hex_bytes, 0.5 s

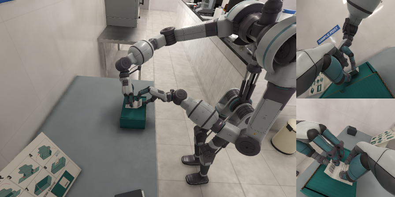R -55 688 798, 21 98 -4, -1 -4 -100, 17, tips 27 32 154, 23 84 154, 9 55 93. L 4 667 808, -77 63 -2, 63 77 2, 27, tips 22 -30 153, 30 -78 155, 6 -78 155. Base. Camera 1575, 5 63 78, 100 -8 0

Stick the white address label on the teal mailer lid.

800800800800800800D4F7BF7F97F58008008008008008007ED9265C575C81580ED397F67C0803800800800800800800800800800
